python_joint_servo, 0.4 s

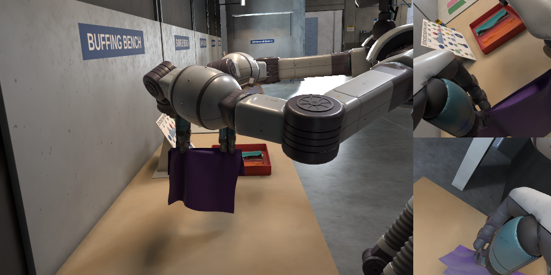R joints 107 9 -85 94 99 -60 -21, 566 290 276, 0 0 -100, -22 98 0, 0, tips 22 51 152, 30 69 154, 6 67 153. L joints 88 61 -58 93 107 -78 -50, 709 325 279, 0 0 -100, -22 98 0, 0, tips 21 -52 152, 30 -70 154, 6 -67 152. Torso joints 491. Base. Camera 272 1367 586, 31 -92 -24, -95 -31 -5
right.servo_j([1.874, 0.161, -1.486, 1.637, 1.726, -1.039, -0.373])
right.gripper.move(0.000)
right.move_thumb(0.022, 0.051, 0.152)
right.move_index(0.030, 0.069, 0.154)
right.move_middle(0.006, 0.067, 0.153)
left.servo_j([1.544, 1.056, -1.004, 1.616, 1.872, -1.359, -0.869])
left.gripper.move(0.000)
left.move_thumb(0.021, -0.052, 0.152)
left.move_index(0.030, -0.070, 0.154)
left.move_middle(0.006, -0.067, 0.152)
torso.move(0.491)
base.move(0.000, 0.000, 0.000)

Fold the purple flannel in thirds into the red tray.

right.servo_j([1.875, 0.217, -1.477, 1.710, 1.725, -1.048, -0.352])
right.move_thumb(0.024, 0.064, 0.147)
right.move_index(0.029, 0.059, 0.151)
right.move_middle(0.006, 0.065, 0.152)
left.servo_j([1.560, 1.057, -1.027, 1.679, 1.867, -1.328, -0.808])
left.move_thumb(0.023, -0.064, 0.147)
left.move_index(0.029, -0.061, 0.151)
left.move_middle(0.006, -0.066, 0.152)
